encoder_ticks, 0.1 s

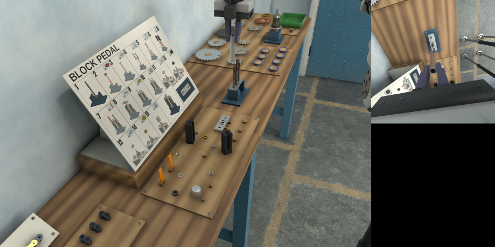R joints 83 106 -83 95 106 -95 102, 672 -292 238, 1 -1 -100, -100 -2 -1, 18. Torso joints 688. Camera 354 623 643, 39 -69 -61, -89 -45 -7
2996,3256,1105,3126,3255,964,3211,18,688

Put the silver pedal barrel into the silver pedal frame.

3009,3254,1105,3085,3247,953,3158,13,688
